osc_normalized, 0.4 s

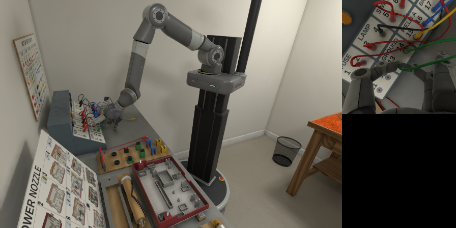R 591 -363 77, 37 -55 -75, -93 -15 -35, 4, tips 0 -16 158, 30 104 173, 0 12 160, -30 104 173. Base. Camera 1078 494 609, -73 -54 -43, -62 79 6

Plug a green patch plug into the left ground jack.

[0.024, -0.014, -0.043, 0.000, 0.000, 0.000, 1.00, 0.000, 0.000, 0.000, 0.000, 0.000, 0.000, 0.000, 0.000, 0.000, 0.000, 0.000, 0.000, 0.000, 0.000, 0.000]
